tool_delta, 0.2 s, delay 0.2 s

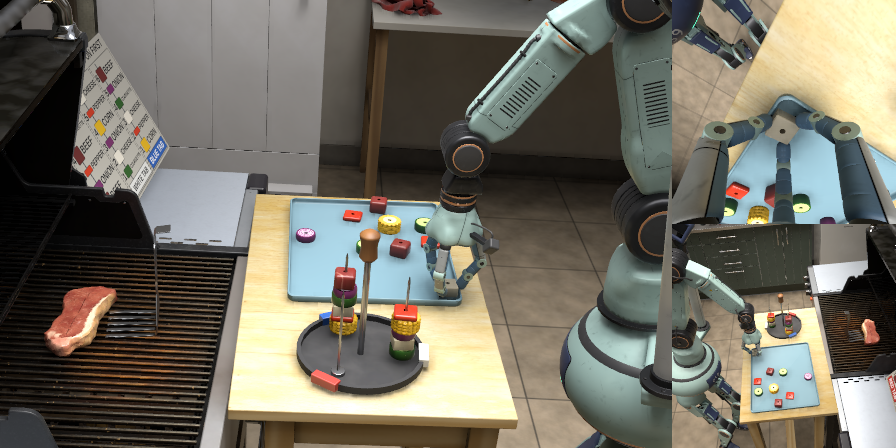R 240 857 1409, 0 100 0, -100 0 -8, 33, tips 0 -23 146, 21 12 147, -22 12 146. Base. Camera 1832, 3 47 88, 100 -6 0

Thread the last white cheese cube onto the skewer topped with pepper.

R508506445500500500485t500507498i489495496m510495497 B500500500
